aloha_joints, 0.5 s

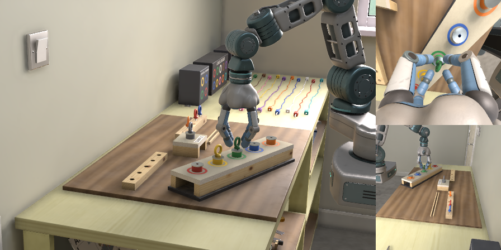R joints 57 -94 13 110 0 57 -109, 433 74 118, 0 0 -100, -83 56 0, 37, tips 0 -28 158, 28 0 157, 0 28 158, -28 0 157. Torso joints 568. Base. Camera 112 1625 614, 27 -92 -28, -96 -29 3
[0.991, -1.634, 0.230, 1.923, -0.002, 0.991, -1.907, 0.23, 0.000, -0.028, 0.158, 0.028, 0.000, 0.157, 0.000, 0.028, 0.158, -0.028, 0.000, 0.157, 0.568, 0.000, 0.000, 0.000]

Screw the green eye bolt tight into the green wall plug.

[1.010, -1.655, 0.244, 1.906, 0.002, 0.996, -2.882, 0.16, 0.000, -0.022, 0.158, 0.023, 0.000, 0.157, 0.000, 0.023, 0.158, -0.024, 0.000, 0.158, 0.568, 0.000, 0.000, 0.000]
